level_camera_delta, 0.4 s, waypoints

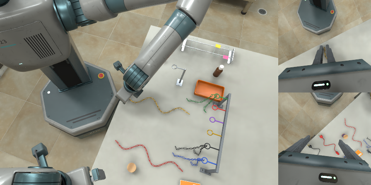R -179 619 -26, 0 100 0, 94 0 35, 128. L -61 781 326, -19 97 15, 61 0 79, 15. Camera 797, -1 92 40, 100 1 0

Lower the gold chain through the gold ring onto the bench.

R500500500500500500500 L500500500500500500485
